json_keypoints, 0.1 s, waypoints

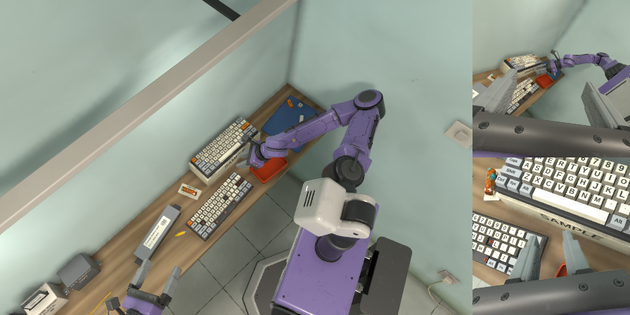R 424 -299 96, 60 14 -79, 21 -98 -1, 34. L 431 206 385, 7 -99 -14, -90 -12 41, 94. Base. Camera 157 264 1376, 20 -40 -89, -91 -41 -3
{"right": {"points": [352.0, -315.8, 190.7, 418.0, -272.9, 96.1, 429.4, -325.8, 95.6]}, "left": {"points": [422.3, 324.6, 402.1, 379.6, 199.0, 408.6, 482.7, 213.2, 362.1]}, "base": [0.0, 0.0, 0.000]}

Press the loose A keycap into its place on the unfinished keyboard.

{"right": {"points": [322.2, -414.3, 185.7, 383.2, -361.8, 92.6, 402.6, -412.4, 92.5]}, "left": {"points": [423.0, 325.1, 401.4, 380.3, 199.5, 408.0, 483.4, 213.8, 361.4]}, "base": [0.6, 0.0, 0.000]}
